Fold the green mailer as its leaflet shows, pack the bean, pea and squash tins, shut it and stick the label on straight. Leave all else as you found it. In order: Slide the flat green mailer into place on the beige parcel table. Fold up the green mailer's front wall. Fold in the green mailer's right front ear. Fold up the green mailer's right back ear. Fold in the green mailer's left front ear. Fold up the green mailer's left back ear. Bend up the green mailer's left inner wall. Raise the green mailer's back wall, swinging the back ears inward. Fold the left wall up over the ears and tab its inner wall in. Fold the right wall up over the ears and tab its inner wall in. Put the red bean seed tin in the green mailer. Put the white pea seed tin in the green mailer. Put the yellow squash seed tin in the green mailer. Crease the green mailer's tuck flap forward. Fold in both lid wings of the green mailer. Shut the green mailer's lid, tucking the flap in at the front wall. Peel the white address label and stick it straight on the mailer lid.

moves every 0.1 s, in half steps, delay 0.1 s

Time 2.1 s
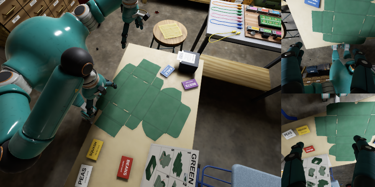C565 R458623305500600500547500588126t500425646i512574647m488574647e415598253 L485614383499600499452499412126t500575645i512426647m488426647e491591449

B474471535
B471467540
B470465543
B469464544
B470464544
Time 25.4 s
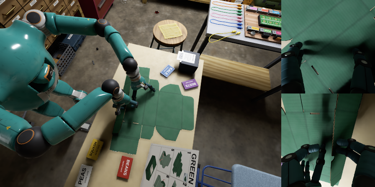C565 R478677315522597498403523508038t500471629i512527631m488525631e415607259 L503685333530590467423502436126t500574646i512426647m488426647e446631415

R429502510506492501500m500502500 L501536504503504504500
R433516501510490500500e472496452
R456530462510492500500i500501500e464504442
R481536422504494501500m500501500 Lt500495501
R494536409498490502500
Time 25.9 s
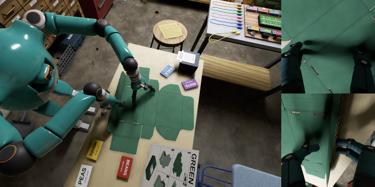C565 R462678313524597505403523503039t500471629i512526631m488527631e409606248 L503685333530590467423502436126t500574646i512426647m488425647e446632415

R498534417493482504500 Lt500496501m500509503
R499528435489474504500 Lt500496502
R499522451485468505500 Lm500510503
R499518464485466507500
R500516469485466507500
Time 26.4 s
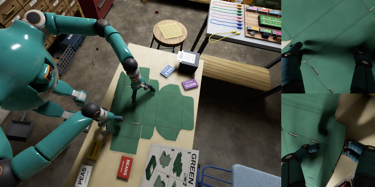C565 R460686293520598501404520479039t500471629i512527631m488528631e401609238 L503685333530590468423503436126t500575646i512426647m488426647e446632415

R512508479487466505500 Lm500509503
R526498487490466502500
R530492496492466502500 Lt500496502
R529492500492464502500e511490514
R525492505494462501500i500500499
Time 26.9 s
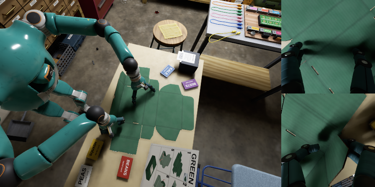C565 R464686289517598497415513449040t500471629i512528631m488528631e403608240 L503685333530590468423503436126t500575646i512426647m488426646e446631415

R526492509494462501500
R529492515492462502500 L500536502501504504500t500496501
R533490522492462502500
R530490529494462501500
R527494531494462501500
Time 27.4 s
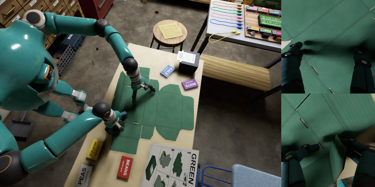C565 R470683293517599497438508422040t500471629i512529631m488528631e408608246 L503685333530590468423503436126t500575645i512426647m488426646e446631415

R523496534494462501500i500498499 Lm500508504
R518498537494462501500
R510500541492462502500i500499500
R505504544492462502500 L501536504t500497501
R499508547494468501500m500498499
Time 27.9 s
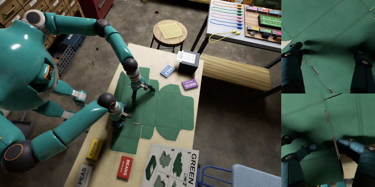C565 R474682303517598497470502405040t500471629i512527630m488530631e413609253 L503685333530590468423503436126t500574646i512426647m488426647e446631415

R494510550496476501500m500497499
R489512545498486500500
R487512535m500497499e507498515
R487512525m500497499e504496509 Lm500508502
R489510516e504498507
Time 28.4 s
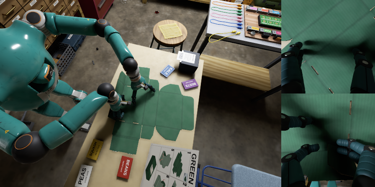C565 R470684314518598497485500401040t500471629i512527630m488528631e416609259 L503685333530590468423503436126t500575645i512426647m488426647e446631415

R502504500 Lt500497502
R517498480 Lt500496502
R524492457502506500500
R525490440504516499500
R519494431506534501500
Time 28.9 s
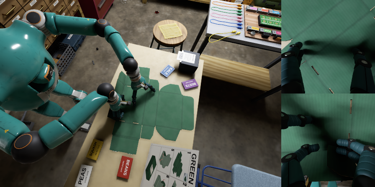C565 R472683310518598497482501402039t500471629i512527630m488526630e414608255 L503685333530590468423503436126t500575646i512426647m488426646e446631415

R515500432508548500500m500501500
R536502444508542498500m500501501
R565504459504526499500
R587506465501506496500
R592508457498488490500m500501500
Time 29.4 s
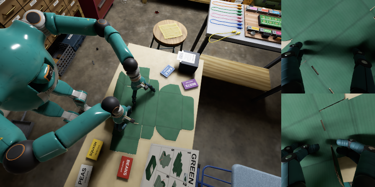C565 R483682295518598497453506412039t500471629i512527630m488527631e414611254 L503685333530590468423502436126t500575646i512426647m488426646e446631415

R588508442495474485500
R582510429494464479500
R573512426493460477500
R564514432493464477500
R544522455497478484500
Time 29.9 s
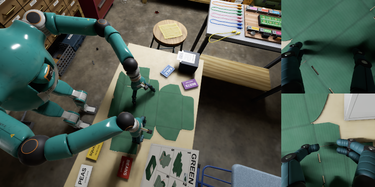C565 R504684279533594501480508402040t500471629i512527630m488528631e414618255 L503685333530590468423502436126t500575646i512426647m488426646e446631415

R524530479498490492500
R511528494
R506522499
R502516500
Lm500508504
